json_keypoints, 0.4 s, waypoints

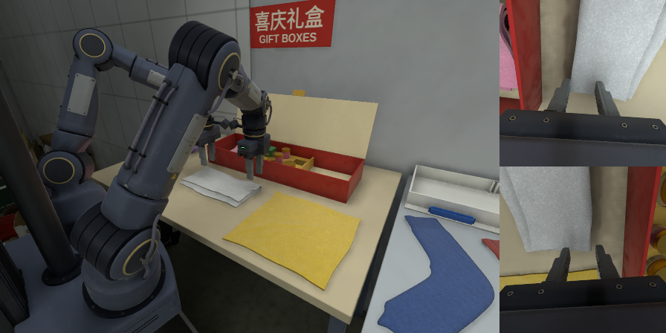R 496 -108 64, 0 1 -100, 99 16 0, 38. L 460 96 60, -1 0 -100, -97 -25 0, 37. Base. Camera -6 -614 433, 62 65 -44, 72 -70 -3
{"right": {"points": [495.9, -109.6, 184.1, 467.2, -112.5, 64.1, 524.4, -103.3, 64.2]}, "left": {"points": [460.4, 96.1, 180.2, 432.2, 89.3, 60.3, 487.4, 103.4, 60.1]}, "base": [0.0, 0.0, 0.000]}

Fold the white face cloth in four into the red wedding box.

{"right": {"points": [482.6, -154.2, 202.3, 453.5, -147.6, 82.5, 511.9, -144.0, 82.8]}, "left": {"points": [452.5, 79.3, 189.3, 424.2, 63.9, 69.5, 479.1, 94.8, 69.1]}, "base": [0.1, 0.0, -0.001]}
